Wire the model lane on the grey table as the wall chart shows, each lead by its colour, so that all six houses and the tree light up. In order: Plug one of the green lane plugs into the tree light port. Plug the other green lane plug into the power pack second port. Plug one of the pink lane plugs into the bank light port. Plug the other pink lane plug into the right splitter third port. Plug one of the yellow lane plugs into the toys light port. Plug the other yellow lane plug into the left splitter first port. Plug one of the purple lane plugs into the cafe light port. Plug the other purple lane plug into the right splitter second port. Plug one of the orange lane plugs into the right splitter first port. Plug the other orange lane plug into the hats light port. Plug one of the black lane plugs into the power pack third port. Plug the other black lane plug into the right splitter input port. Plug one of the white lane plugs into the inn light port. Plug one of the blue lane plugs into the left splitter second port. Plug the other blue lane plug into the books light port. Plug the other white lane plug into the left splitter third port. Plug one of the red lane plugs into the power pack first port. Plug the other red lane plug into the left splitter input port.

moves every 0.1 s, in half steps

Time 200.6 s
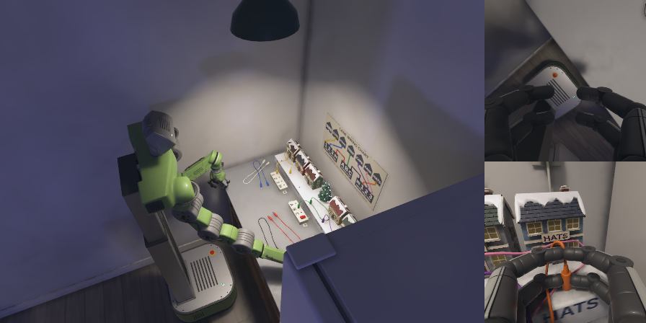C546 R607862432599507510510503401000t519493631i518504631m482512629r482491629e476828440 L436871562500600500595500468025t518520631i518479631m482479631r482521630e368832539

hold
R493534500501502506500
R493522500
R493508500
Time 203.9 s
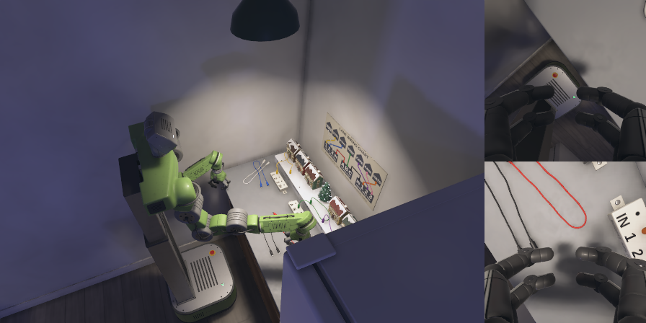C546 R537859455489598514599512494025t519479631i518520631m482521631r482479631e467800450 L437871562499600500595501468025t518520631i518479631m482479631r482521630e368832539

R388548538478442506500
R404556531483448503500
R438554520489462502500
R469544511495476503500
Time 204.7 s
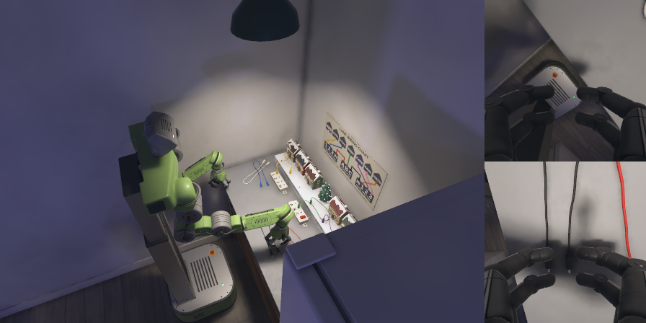C546 R517873461485599495593516533025t519479631i518520631m482521631r482479631e449812455 L437871562499600500595501468025t518520631i518479631m482479631r482521630e368832539

R492510502t500502500i500497500m500497500r500503500
R489526504500498500500t500501499i500497499m500497499r500503499
R493536504t500507496i500488494m500488494r500512494
R497538502t500501500i500499500m500499500r500501500
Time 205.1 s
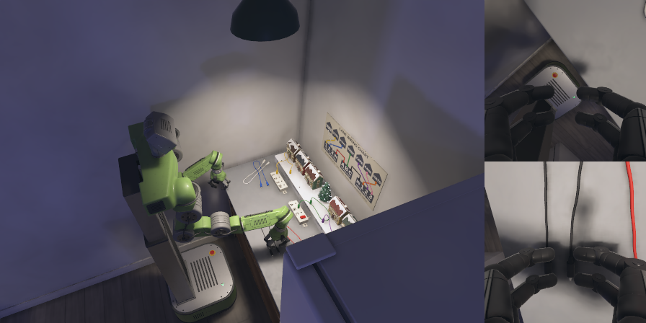C546 R515878462485599494593516534017t519482629i518516629m482516629r482484629e448815456 L437871562500600500595500468025t518520631i518479631m482479631r482521630e368832539

R498532501t500505498i500493497m500492497r500507497
R497524499t500499502i500504503m500503503r500496503
R497514499m500503502r500497502
R497508499
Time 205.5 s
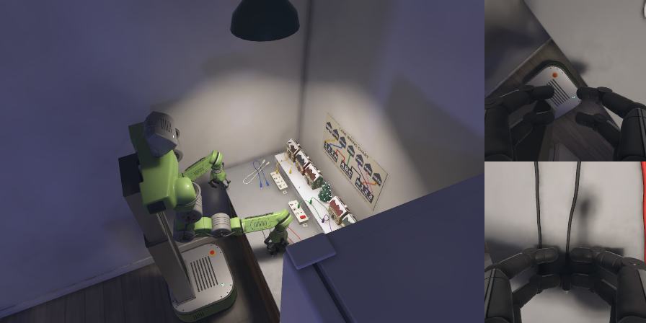C546 R515883462485599494593516534015t519484630i518515630m482515630r482485630e448818456 L437871562500600500595500468025t518520631i518479631m482479631r482521630e368832539

hold
hold
hold
hold
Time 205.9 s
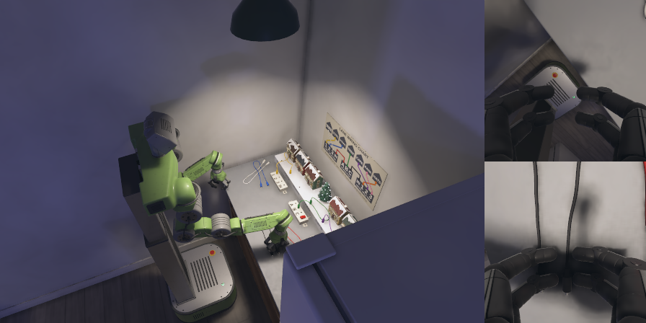C546 R515884462485599494593516534017t519483630i518516630m482517630r482483630e448818456 L437871562500600500595500468025t518520631i518479631m482479631r482521630e368832539

hold
R500500500
hold
R499500498
hold
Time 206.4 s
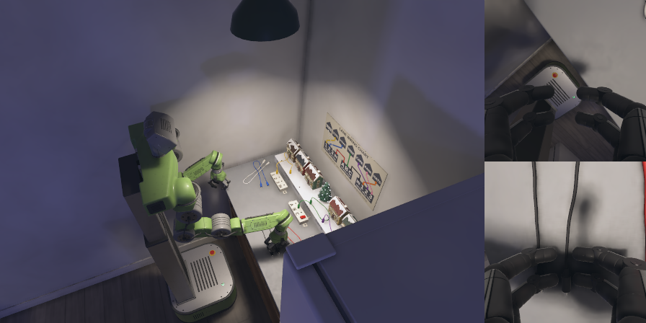C546 R516884462485599494593516534017t519483630i518516630m482517630r482483630e448818456 L437871562500600500595500468025t518520631i518479631m482479631r482521630e368832539

hold
Rt500504500i500498500m500498500r500502500
Rt500506500i500495500m500495500r500505500
hold
Rt500504500i500496500m500495500r500505500
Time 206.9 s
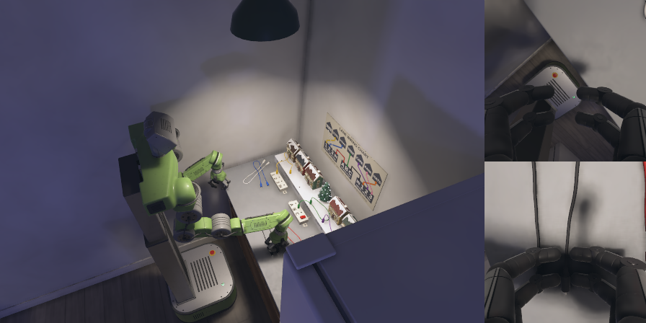C546 R516884462485599494593516534008t519488630i518513630m482513630r482487630e449818456 L437871562500600500595500468025t518520631i518479631m482479631r482521630e368832539

Rt500503500i500495500m500500501r500502500
Rt500503500m500501500r500499500
Rt500503500i500495500r500499500
Rt500503500i500495500
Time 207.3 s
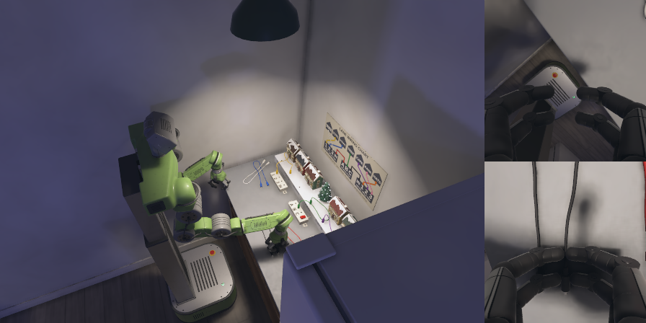C546 R516884462485599494593516534000t519492630i518508630m482513631r482486631e449818456 L437871562500600500595500468025t518520631i518479631m482479631r482521630e368832539

Rt500504500i500495500
Rt500504500i500495500
Rt500505499i500494499
Rt500508494i500488492m500489494r500511494
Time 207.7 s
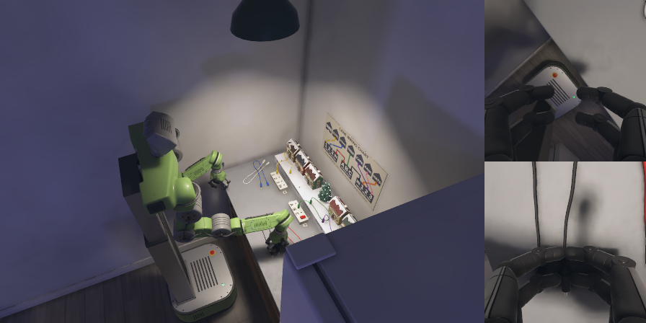C546 R516884462485599494593516534000t519493633i518506632m482513631r482486631e449818456 L437871562500600500595500468025t518520631i518479631m482479631r482521630e368832539

Rt500515487i500477481m500478485r500522485
Rt500521481i500470472m500472478r500528478
Rr500528479
Rt500520482m500472479
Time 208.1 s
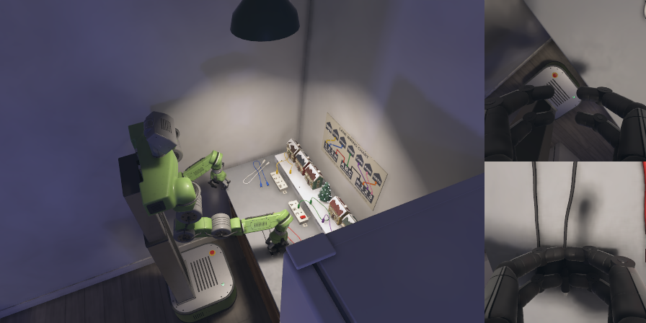C546 R516884462485599494593516534000t519494632i518506631m482511629r482488630e449818456 L437871562500600500595500468025t518520631i518479631m482479631r482521630e368832539

hold
hold
R498484501
R500464500
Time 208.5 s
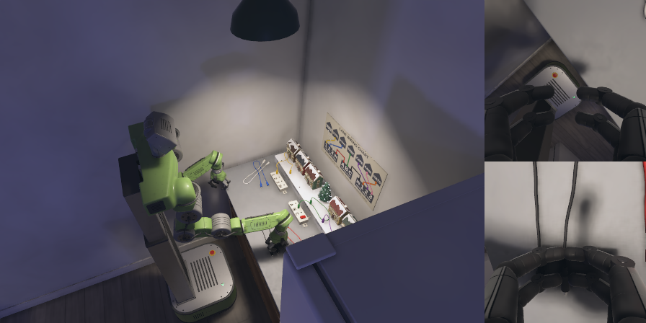C546 R516883462485599494593516534000t519494632i518506631m482511630r482488630e449817456 L437871562500600500595500468025t518520631i518479631m482479631r482521630e368832539

R506434506502506499500r500529478
R513410514503512501500t500521482
R527400530506522499500i500470473
R544404548512530497500
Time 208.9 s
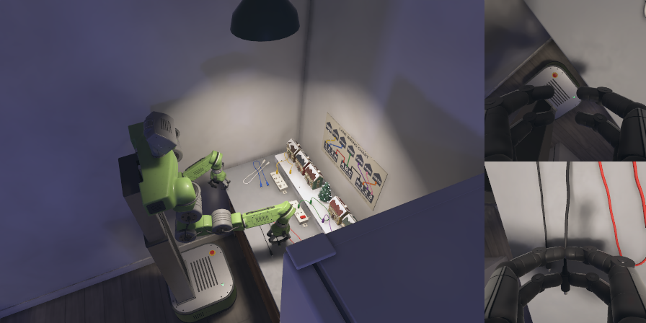C546 R519866465485599498596515525000t519494632i518506631m482511630r482488631e452809456 L437871562500600500595500468025t518520631i518479631m482479631r482521630e368832539

R560418567522540499500r500529477
R564434581531546498500
R550446582544550493500
R531452577555550487500
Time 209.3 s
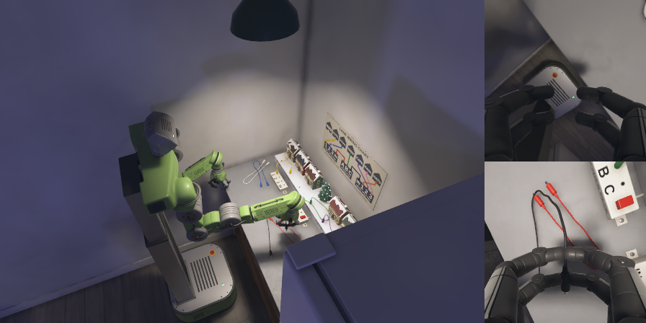C546 R531851482491597523599510496000t519494632i518506632m482511630r482488631e461800457 L437871562500600500595501468025t518520631i518479631m482479631r482521630e368832539

R521458564562544482500
R522466554566536478500
R537478548568530474500
R551490544567524472500m500472478
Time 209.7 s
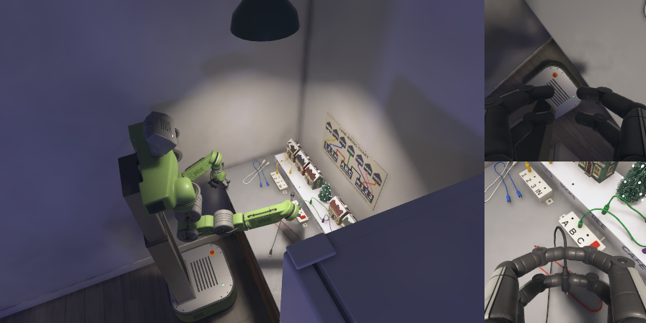C546 R538843496515576563596504472000t519494632i518506632m482511630r482489630e453809453 L437871562500600500595500468025t518520631i518479631m482479631r482521630e368832538

R559502542568522469500
R559512542565522469500i500469472
R552526546561520469500
R546540547558520468500
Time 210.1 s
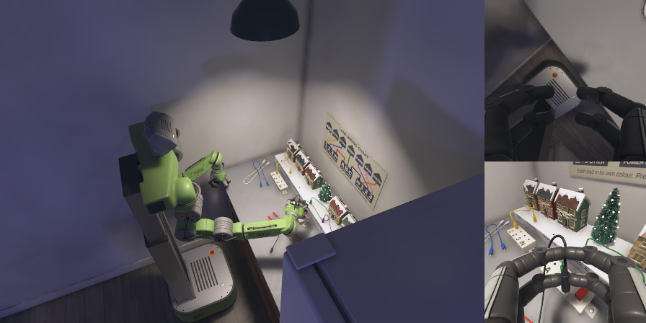C546 R551844507537535586592501460000t519494632i518506632m482511630r482489630e451822452 L437871562500600500595500468025t518520631i518479631m482479631r482521630e368832539

R536556542548516472500
R524568532536514479500
R513560518522510487500m500472478
R504544507
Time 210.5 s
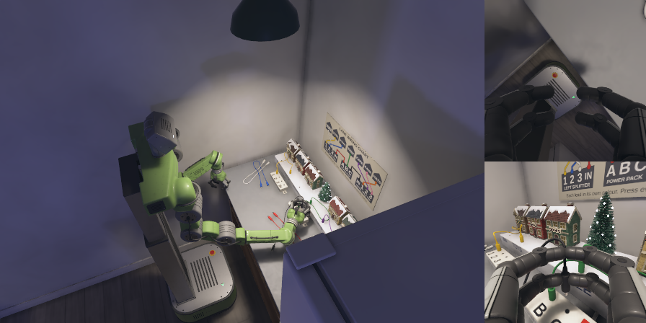C546 R558856514547505588588501452000t519494632i518506632m482511630r482489630e454833454 L437871562500600500595500468025t518520631i518479631m482479631r482521630e368832538

R498522501502502496500
Re486544499
R497500499500502500500
hold
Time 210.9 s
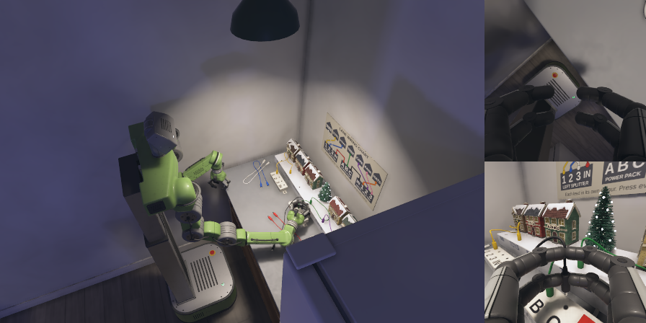C546 R558859514548503587587500452000t519494632i518506632m482511630r482489630e454834454 L437871562500600500595500468025t518520631i518479631m482479631r482521630e368832538

hold
R496510498
R493520495499500498500
R494524494
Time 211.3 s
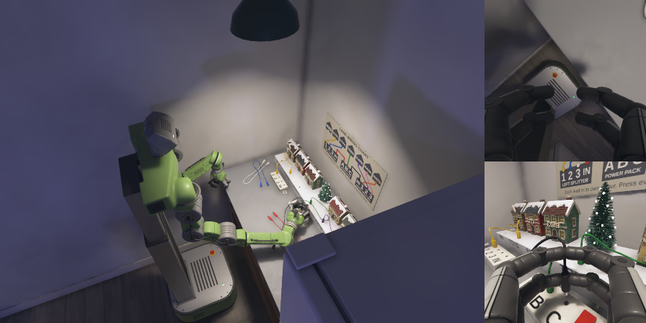C546 R557861514549503587587500451000t519494632i518506632m482511630r482489630e454835454 L437871562500600500595500468025t518520631i518479631m482479631r482521630e368832539

R496520498
R497520499
R498518501498500501500
R497522499
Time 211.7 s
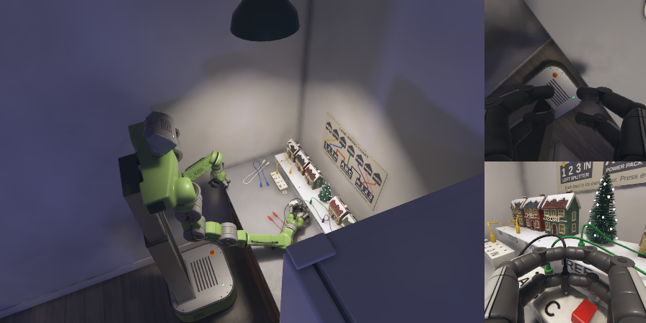C546 R557865514549503587587499451000t519495632i518506632m482511630r482489631e455836454 L437871562500600500595500468025t518520631i518479631m482479631r482521630e368832538

R495528496497500502500
R495536496493500504500
R495544496492500507500
R496536498492500507500
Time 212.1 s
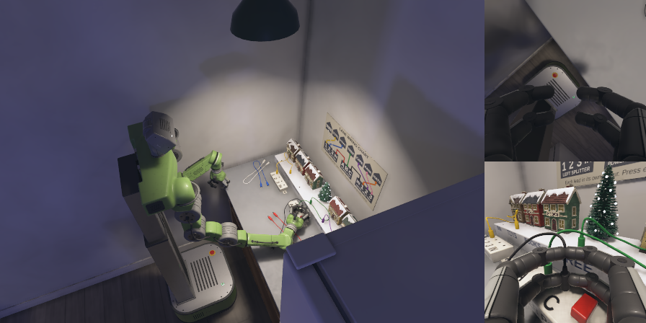C546 R557867514549506587587499451000t519494632i518506632m482510630r482488631e456835454 L436871562500600500595500468025t518520631i518479631m482479631r482521630e368832539

R496538498492500507500m500472477
R495536496494500506500
R495534496
R495522496
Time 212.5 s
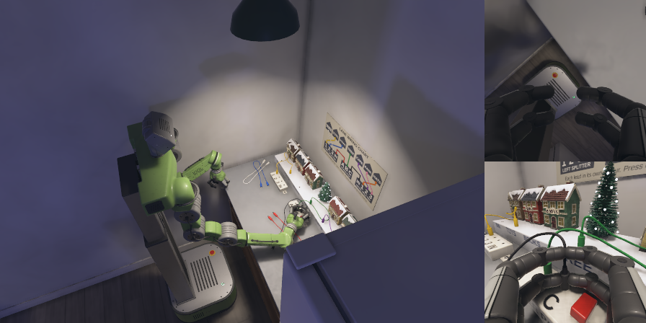C546 R558867514549509587587498451000t519494632i518506632m482510630r482488631e456835454 L436871562500600500595500468025t518520631i518479631m482479631r482521630e368832539

R495510496
R495506496
hold
hold
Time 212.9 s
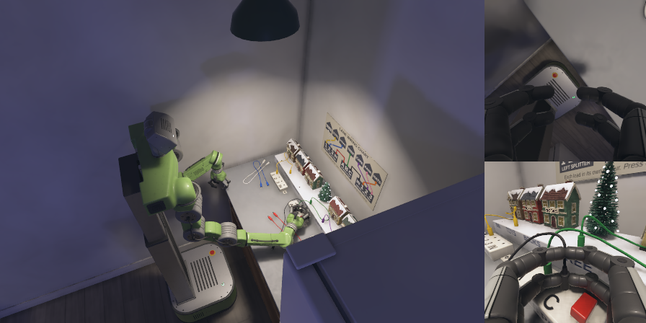C546 R558867514549510587587499451000t519494632i518506632m482510630r482488631e455835454 L437871562500600500595500468025t518520631i518479631m482479631r482521630e368832539

hold
R496504498t500518484i500472475m500475480r500527479
R498500501500500500500t500507492i500486487m500486490r500515489
Rt500492498i500505496m500502498r500499498
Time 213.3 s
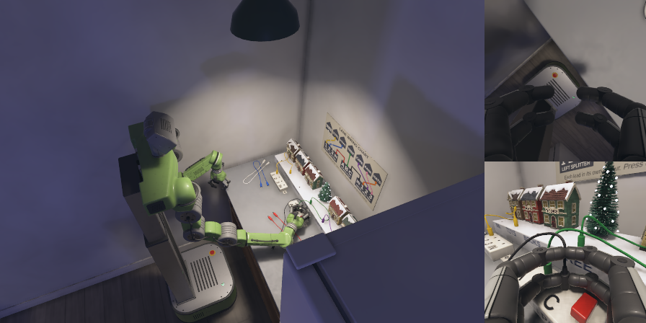C546 R558867514549509587587499451000t519494631i518506632m482510630r482488631e455835454 L437871562500600500595500468025t518520631i518479631m482479631r482521630e368832539

R497498499t500487500i500512498m500508500r500493500
R495486499498498501500t500487501i500514500m500509501r500492501
R493466500497496502500t500493501i500510502m500508502r500493501
R479440503490490503500i500504501m500503501r500498500
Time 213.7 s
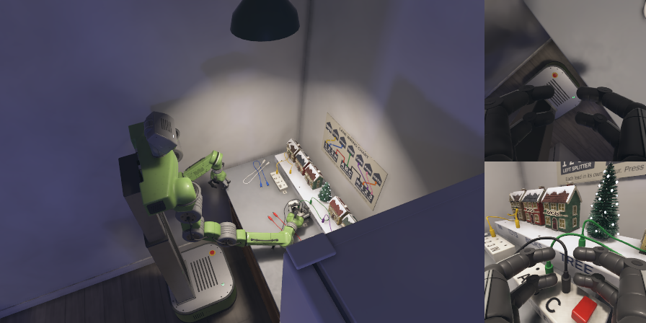C546 R557864514547511587588499452022t519481631i518518630m482519631r482481631e454834454 L437871562500600500595501468025t518520631i518479631m482479631r482521630e368832539

R462422506485480506500t500501500
R446408511477470509500m500499500
R434410511469460511500
R430430499460454512500
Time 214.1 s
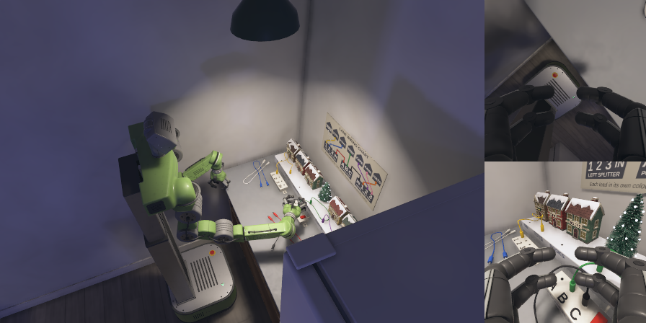C546 R546847516529527592596499471022t519482631i518519631m482519631r482481631e451826454 L437871562500600500595500468025t518520631i518479631m482479631r482521630e368832539

R428458489453454511500i500499500
R430492492441476514500
R429518502431500513500e468492524 Le500498500
R417528505425510511500
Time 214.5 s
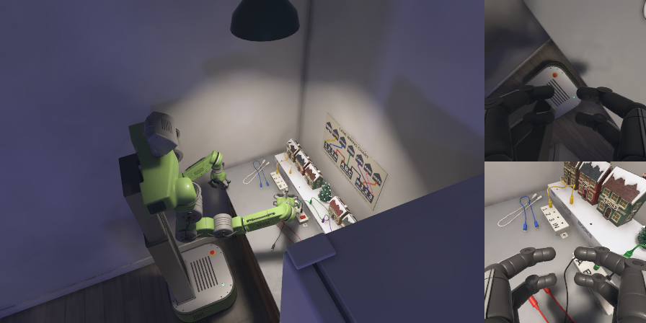C546 R531845514510564576599500487021t519482631i518518631m482519631r482481631e449819456 L437871562499600500595501468025t518520631i518479631m482479631r482521630e368832539

R406530497424512512500
R397526482430506511500
R389528465439494510500
R388526452450484510500
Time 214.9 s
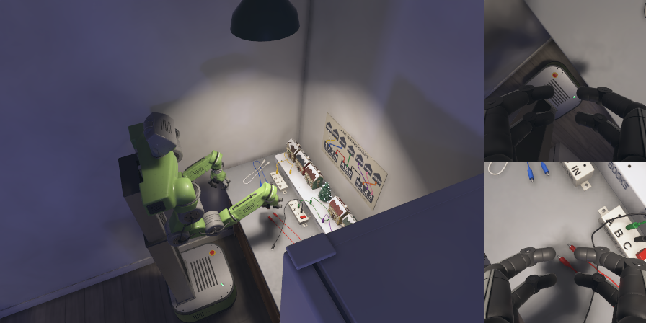C546 R510852510508593535599499483020t519482631i518518631m482519631r482481631e437818459 L437871562500600500595500468025t518520631i518479631m482479631r482521630e368832539

R390524444460476507500
R394524437468470505500
R394526434474466504500
R396530433478464501500
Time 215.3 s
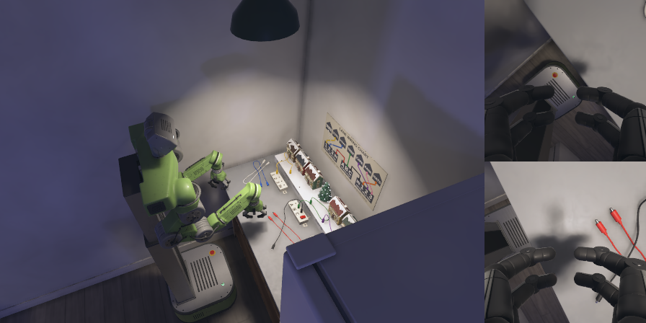C546 R487857496502599513600498503020t519482631i518518631m482519631r482481631e423823454 L437871562499600500595501468025t518520631i518479631m482479631r482521630e368832539

R398536432480462502500
R408544438483462503500
R425550447487466501500
R451550464491474501500
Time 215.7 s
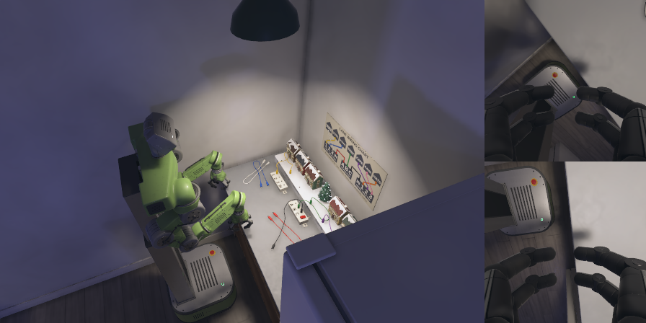C546 R468866483501600502596498529020t519482631i518518631m482519631r482481631e405826443 L437871562500600500595500468025t518520631i518479631m482479631r482521630e368832538

R475540482497484502500
R491524493
R497508499498498501500
hold
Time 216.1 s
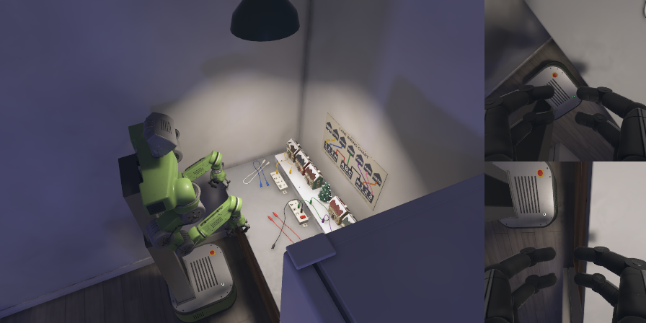C546 R465871480501600500594499535020t519482631i518518631m482519631r482481631e402829441 L437871562500600500595500468025t518520631i518479631m482479631r482521630e368832539

hold
hold
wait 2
R500502500
hold
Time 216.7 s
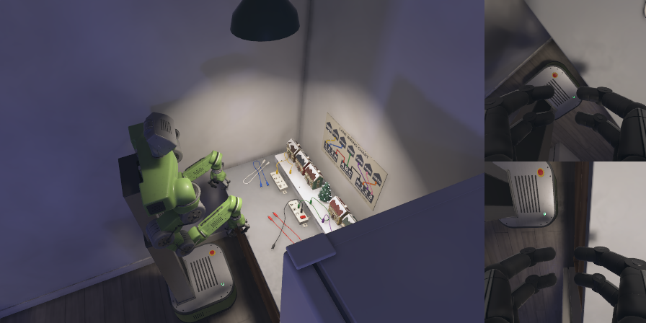C546 R465871480500600500593500535020t519482631i518518631m482519631r482481631e402829441 L437871562500600500595500468025t518520631i518479631m482479631r482521630e368832539

hold
hold
B500498500
B500491500
B500481500
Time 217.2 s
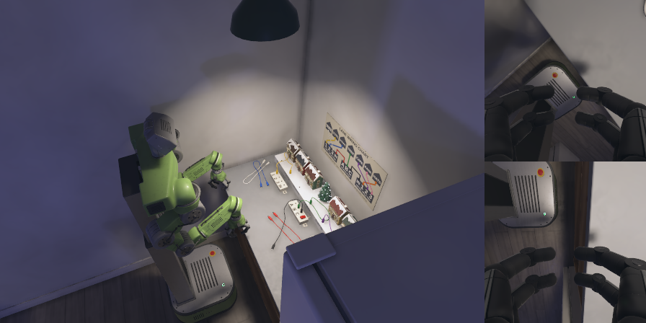C546 R466871479501600499593500535020t519482631i518518631m482519631r482481631e403829440 L437871561500600500595500468025t518520631i518479631m482479631r482521630e368832537

B500471500
B500462500
B500453500
B500447500
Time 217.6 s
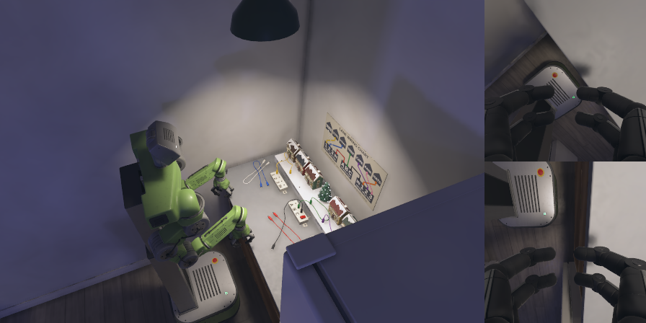C546 R472871462501600500594500535020t519482631i518518631m482519631r482481631e408829425 L444871544500600500595500468025t518520631i518479631m482479631r482521630e374832523

R501500497 B500442500
B500439500
B500436499
B500435499
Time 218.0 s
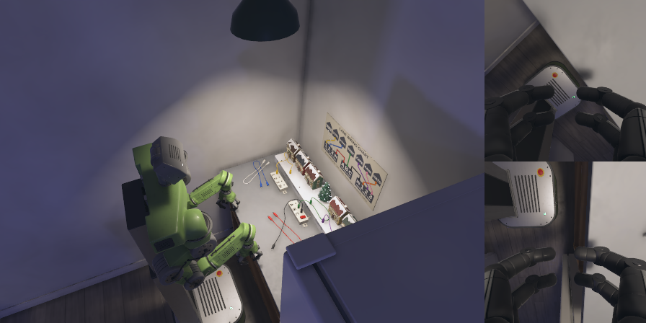C546 R482871437501600500594500535020t519482631i518518631m482519631r482481631e417829401 L453871519500600500595500467025t518520631i518479631m482479631r482521630e383832498

B500436500
B500439500
B500444500
B500449500
